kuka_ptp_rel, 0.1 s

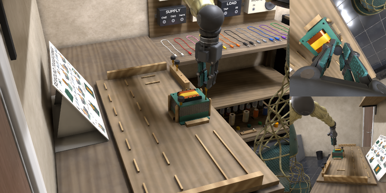R joints 112 35 67 114 103 75 -131, 658 -57 175, 1 0 -100, -40 91 0, 21. Torso joints 622. Camera 1353 738 728, -41 -76 -51, -86 50 -5

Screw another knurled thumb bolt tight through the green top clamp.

PTP_REL {A1 -0.55, A2 -0.11, A3 -0.43, A4 -0.04, A5 -0.68, A6 -0.57, A7 0.13}
GRIP(11.5)
